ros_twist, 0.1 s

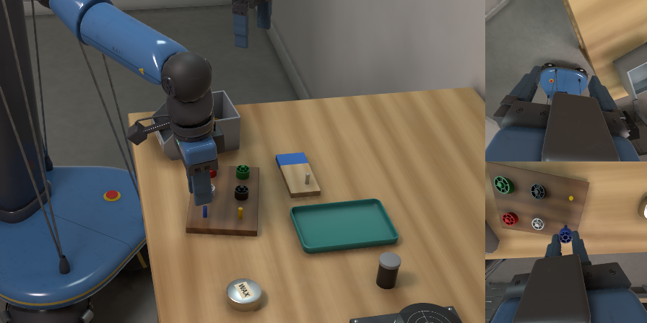R 659 -380 72, 6 7 -100, 70 -71 -1, 24. L 530 73 132, 5 -2 -100, 0 -100 2, 94. Camera 1172 -1301 902, -35 73 -59, 89 45 4

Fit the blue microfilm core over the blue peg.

right_twist: {linear: {x: 0.000, y: 0.000, z: -0.054}, angular: {x: 0.00, y: 0.00, z: 0.00}}
right_gripper: {position: 0.019}
left_twist: {linear: {x: 0.000, y: 0.000, z: 0.000}, angular: {x: 0.00, y: 0.00, z: 0.00}}
left_gripper: {position: 0.094}
